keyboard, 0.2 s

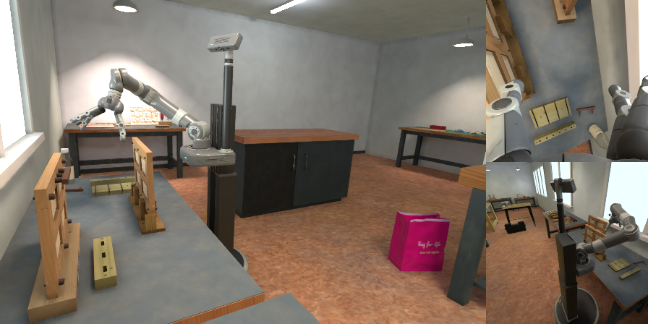R -656 190 1345, -19 92 -33, -94 -27 -19, 152, tips 0 -91 176, 30 125 157, 0 89 178, -30 125 156. Base. Camera 567, 1 22 97, 100 -5 0

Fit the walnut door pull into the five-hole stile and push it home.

> a35 f27 w19 i2 l1
